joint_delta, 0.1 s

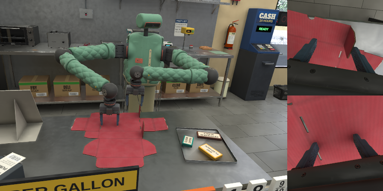R joints 94 38 -104 92 92 -77 48, 843 -180 815, 1 0 -100, -10 99 0, 82. L joints 85 26 -86 106 86 -92 86, 704 -45 889, 1 -3 -100, -11 99 -3, 82. Torso joints 561. Base. Camera 1923 1 1445, -93 1 -38, -2 100 6

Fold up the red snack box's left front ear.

R491499496497497508500501 L475486505490477557497499 B500500500
